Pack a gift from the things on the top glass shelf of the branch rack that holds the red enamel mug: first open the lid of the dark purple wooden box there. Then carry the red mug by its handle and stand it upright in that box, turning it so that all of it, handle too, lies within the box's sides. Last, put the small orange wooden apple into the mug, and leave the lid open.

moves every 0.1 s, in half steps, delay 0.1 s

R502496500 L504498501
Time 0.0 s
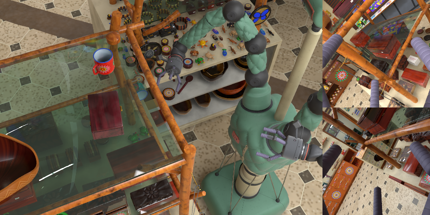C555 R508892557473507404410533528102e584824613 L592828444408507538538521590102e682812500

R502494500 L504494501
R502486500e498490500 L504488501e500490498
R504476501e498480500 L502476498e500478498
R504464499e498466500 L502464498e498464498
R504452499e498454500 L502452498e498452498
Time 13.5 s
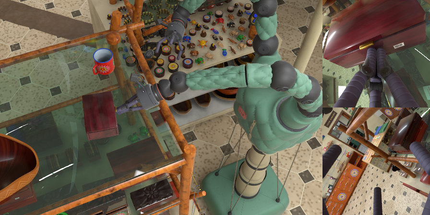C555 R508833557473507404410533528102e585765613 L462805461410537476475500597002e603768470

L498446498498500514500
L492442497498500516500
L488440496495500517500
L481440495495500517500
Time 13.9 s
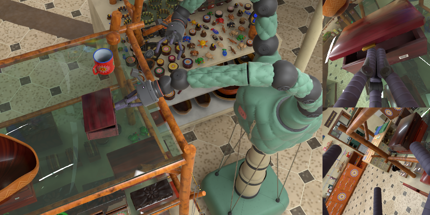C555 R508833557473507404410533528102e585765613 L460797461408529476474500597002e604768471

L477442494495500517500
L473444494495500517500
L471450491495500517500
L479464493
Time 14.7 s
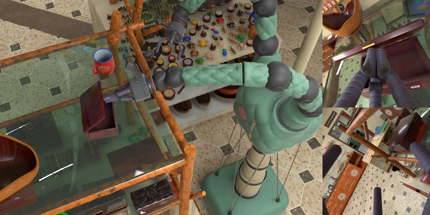C555 R508833557473507404410533528102e585765613 L453786460405517475474500597002e600771472

L489484494499500508500
L469472489498500514500
L452464486495500519500
L442464485495500521500
L437470486495500521500e434556510
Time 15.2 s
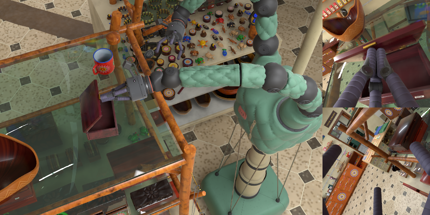C555 R508833558473507404410533528102e585765613 L448782459404510475474500597002e593776473

L439478487495500521500e429564511
L441484487495500521500
L446488486495500519500
L452492486495500517500
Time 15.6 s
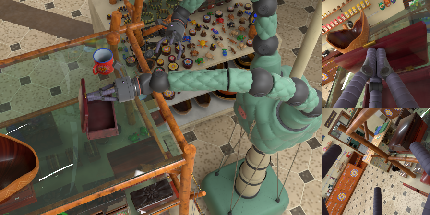C555 R508833557473507404410533528102e585765613 L437779457403499474474500597002e583786475

L457496487496500516500
L473498492498500512500
L488500496499500508500
hold
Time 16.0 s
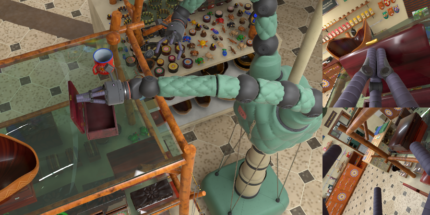C555 R508833557473507404410533528102e585765613 L430779455404491474474500597002e575796477

hold
hold
hold
hold
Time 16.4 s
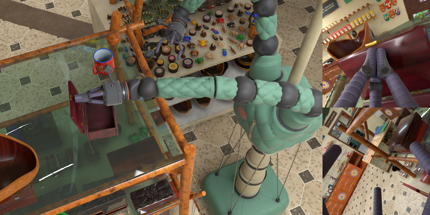C555 R508833558473507404410533528102e585765613 L430778455404490474474500597002e575797477

hold
L509500497
hold
hold
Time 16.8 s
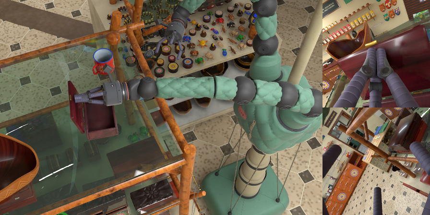C555 R508833557473507404410533528102e585765613 L429779455404490475474500597002e575797477

hold
hold
L527496506
L550492516498500498532e546446491
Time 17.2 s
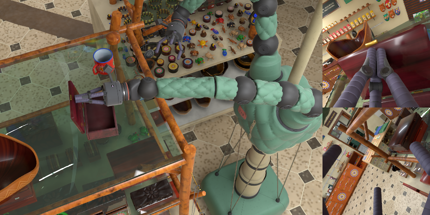C555 R508833557473507404410533528102e585765613 L430779455404490474474500597002e576796477

L560492544493502493500e561424495
L553494579486506484540e547430511
L536504611481510477540e528444527
L521508629478512472540
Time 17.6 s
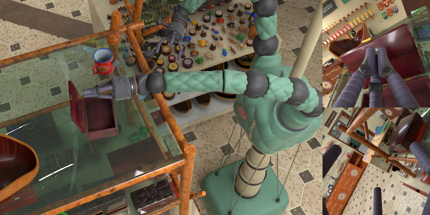C555 R508833557473507404410533528102e585765613 L437778463403493476476505597012e584786476

L518512632476514470540
L522514633474514470540
L533510629474516470540
L541510626474518470529
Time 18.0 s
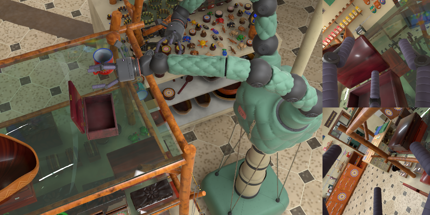C555 R507833558473507404410534528102e585765613 L440781487402508484487523596091e588777484

L548510621477522468500
L553510617477522468500
L552518607477524466500
L550526597477526466500
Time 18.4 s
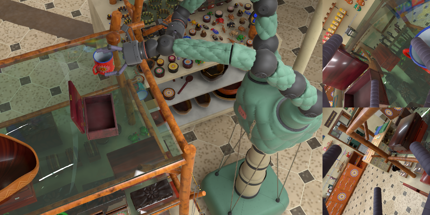C555 R508833557473507404410533528102e585765613 L446782504403522492501535594102e591773489

L541540575479526468500
L528548555482524475500
L515546533487518482500
hold
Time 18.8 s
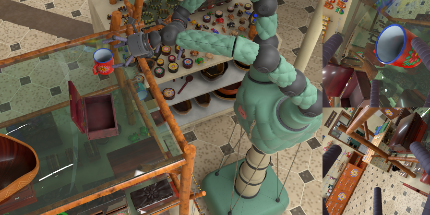C555 R508833558473507404410533528102e585765613 L452789517407537502519544587102e593771492

L505510505497506495500
hold
L506496499
hold
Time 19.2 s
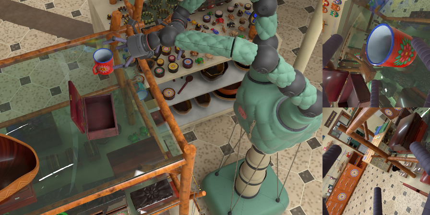C555 R508833557473507404410533528102e585765613 L452792518409540504524546586102e593771492

hold
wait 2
L505496497
L505494497
hold
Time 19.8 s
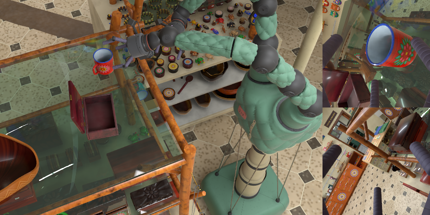C555 R508833557473507404410533528102e585765613 L452792518409540504524546586102e593771492

hold
hold
L488510500
L471520504500498500500
L461528504
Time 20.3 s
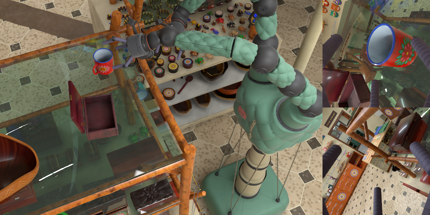C555 R508833557473507404410533528102e585765613 L451792518409540504524546586102e592772492

L461524502
L467518501500500500500
L474512498
L478508499
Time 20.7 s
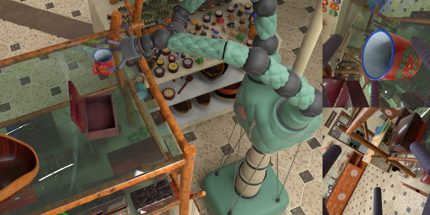C555 R507833558473507404410534528102e585765613 L444797519409541504524546586102e584780496

L480506497500500500476
L484506500
L490504498
hold
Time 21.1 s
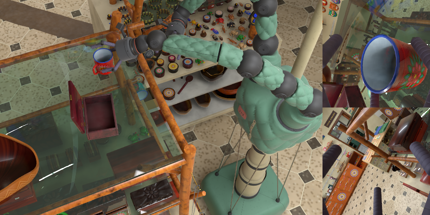C555 R508833557473507404410533528102e585765613 L440798519409541504524546586102e581784497

L502498498
hold
hold
hold
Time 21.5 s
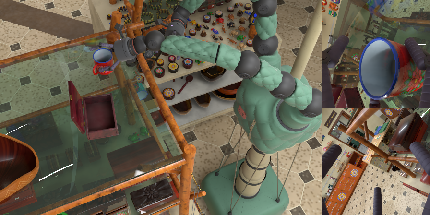C555 R508833557473507404410533528102e585765613 L439799519409541504524546586087e580785498

L506496499
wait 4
L508494499
hold
hold
hold
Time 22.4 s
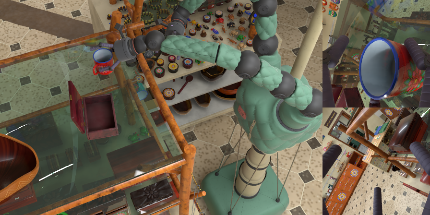C555 R508833557473507404410533528102e585765613 L439798519409541504524546586087e580785498

hold
L513498496500488500500
L519498493500478502500
L536498489500466502500
L550496488500460502500
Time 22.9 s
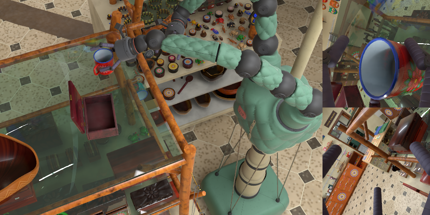C555 R508833557473507404410533528102e585765613 L440799518409541498518546587087e582783499

L563496487500460500500
L569496484500462500500
L573496485500466502500
L573494483500470502500
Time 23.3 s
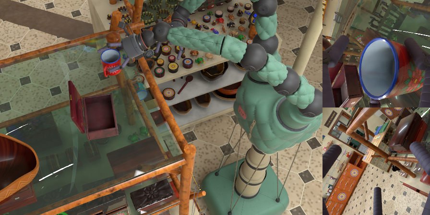C555 R508833558473507404410533528102e585765613 L449799517411541478499546589087e588776501

L573496487500474500500
L569496486500476500515
L552496492
hold
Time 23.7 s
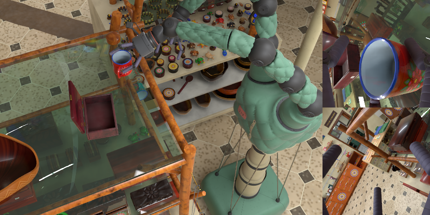C555 R508833557473507404410533528102e585765613 L460798515415540465486546588087e594771501

hold
hold
hold
hold
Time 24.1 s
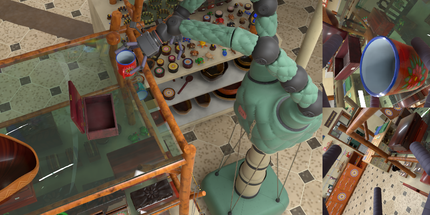C555 R508833557473507404410533528102e585765613 L462798514416540463484546587102e594770501

hold
L527486508
L548476516
L569456523
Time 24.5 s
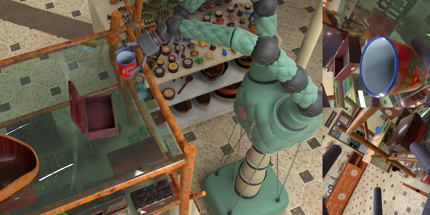C555 R508833557473507404410533528102e585765613 L462798515416540463484546587102e595770501

L582444521502504500475
L587440497502514500500
L590446469504528501460
L578462441504538501460
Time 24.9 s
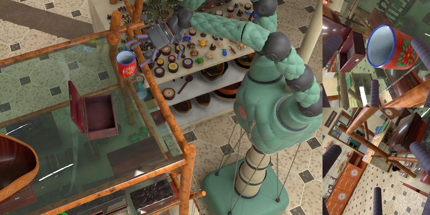C555 R508833558473507404410533528102e585765613 L476790518414540467487546588097e609760496

L560478426506544503460
L526500425506546503460
L493518430504546503474
L467530440504542501500
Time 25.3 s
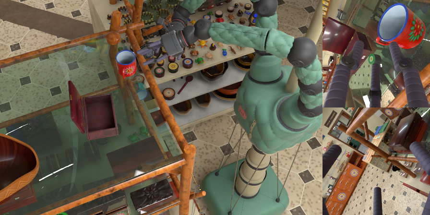C555 R508833557473507404410533528102e585765613 L484787507408539489508543590027e621755481

L455532449504536503500
L467522463504524503500
L483508477
hold
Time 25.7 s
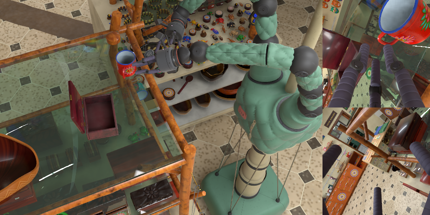C555 R507833558473507404410534528102e585765613 L477792499408538508525542588026e618757475

hold
hold
hold
hold
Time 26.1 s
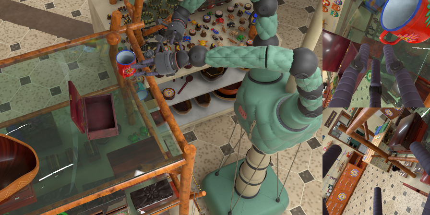C555 R508833558473507404410533528102e585765613 L477792499408538509525542587026e618757475

hold
L503498496
L503498496
hold
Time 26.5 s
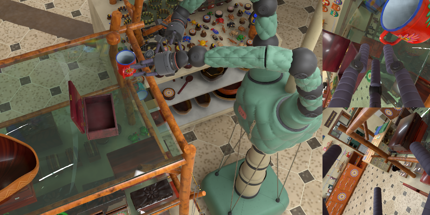C555 R508833557473507404410533528102e585765613 L476792499408538508525542587026e618757475

hold
hold
L488514500
L473528504498502502500
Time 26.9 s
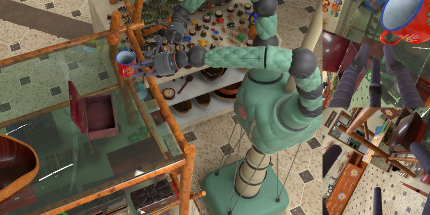C555 R508833557473507404410533528102e585765613 L476793498408538508525542587026e617758475

L463538504
L461532504
L465524503500502502500
L469516503
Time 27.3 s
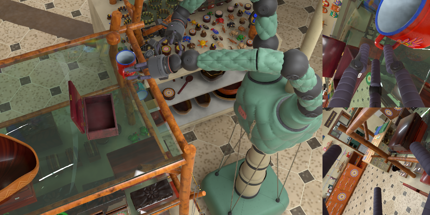C555 R507833557473507404410533528102e585765613 L470798499408538509526543587026e612760476

L471512502
L473510502
L482508501500500500500
hold
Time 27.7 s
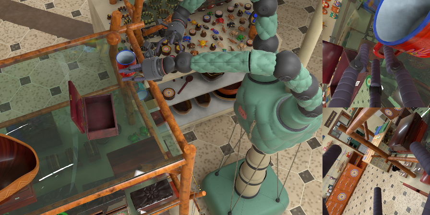C555 R508833557473507404410533528102e585765613 L464801500408537510526543586026e605764477

hold
L504496499500500500474
hold
hold
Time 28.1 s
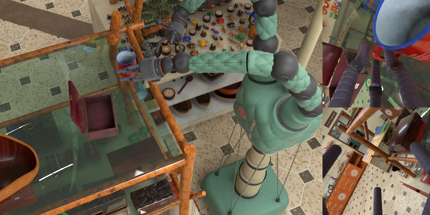C555 R508833557473507404410533528102e585765613 L463801500408538510526543586026e605764477

hold
hold
hold
hold
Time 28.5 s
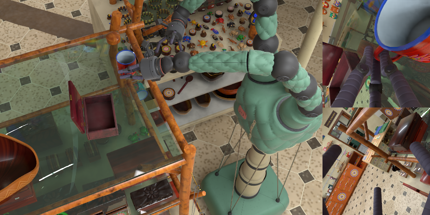C555 R508833558473507404410533528102e585765613 L463801500408537510526542587012e605764477

hold
L503470494
L500440488496498499500
L492416460498490500500
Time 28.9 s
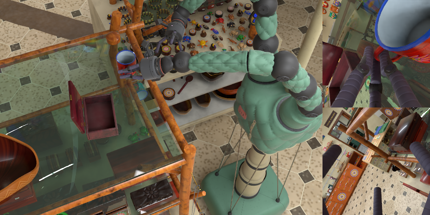C555 R508833557473507404410533528102e585765613 L463799500408538510526542587011e605764477

L485414429500482502500
L478428395502472502500
L471444372500466502500
L467460357502462500500
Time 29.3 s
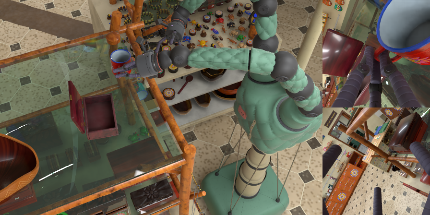C555 R508833558473507404410533528102e585765613 L460787489407538500517543589011e604764477

L464474355500462500500
L464488353500462502500
L466500355500462502500
L470508366500464502500
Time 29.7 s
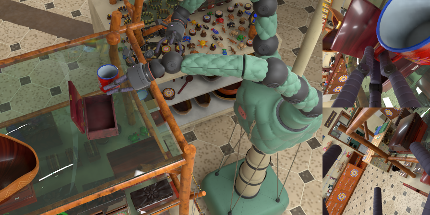C555 R508833557473507404410533528102e585765613 L452784463410538479497543590011e595772475

L476508383500468502500
L486506419500478502500
hold
L502498484
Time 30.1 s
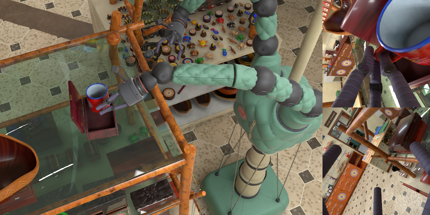C555 R507833557473507404410533528102e585765613 L448786448414538466484543589011e588779474

hold
hold
hold
hold
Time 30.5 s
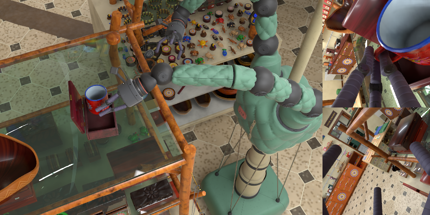C555 R508833558473507404410533528102e585765613 L449785447414537466483543589011e587779474

L498508498506508501500
L494516499512518502500
L490528496518526501500
L488536496520530503500
